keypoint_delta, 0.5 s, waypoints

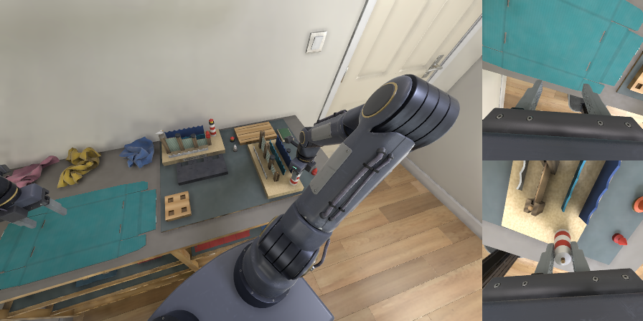R 237 640 438, 0 100 1, 73 -1 69, 27. L -579 530 209, 1 100 0, 86 0 50, 67. Base. Head -36 51. Camera 747, 0 78 63, 100 0 0

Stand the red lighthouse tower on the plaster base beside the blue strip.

R495502499504499504495499496 L500500500 B500500500
